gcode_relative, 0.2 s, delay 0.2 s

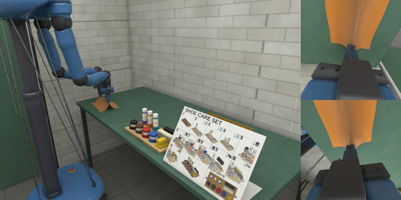R 426 6 72, 0 1 -100, 99 -13 0, 2. L 452 207 70, 1 1 -100, -99 13 -1, 2. Base. Camera -338 -1568 680, 57 75 -33, 79 -61 -3

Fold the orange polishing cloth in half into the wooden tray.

T1 G91 G1 X-0.6 Y0.0 Z17.8 A0.0 B0.0 C0.0 S0.0
T2 G91 G1 X-0.4 Y-0.1 Z18.0 A0.0 B0.0 C0.0 S0.0
